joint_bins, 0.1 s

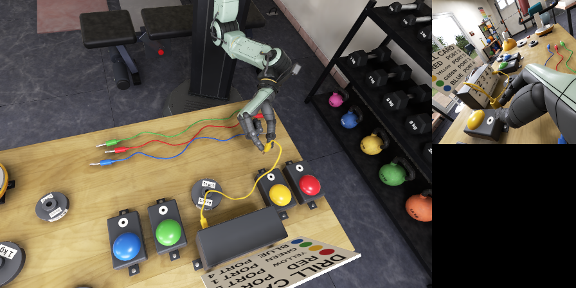R joints -33 4 111 -47 -65 121, 653 198 101, 80 41 -44, 44 -90 -3, 0, tips 21 41 149, 22 69 150, 8 53 79, -14 50 70. Torso joints 568. Base. Camera 1031 34 679, -52 4 -85, -12 99 12

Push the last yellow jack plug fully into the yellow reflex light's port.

128 131 124 128 129 128 0 128 128 128 128 128 128 128 128 128 128 128 128 128 128 128 128
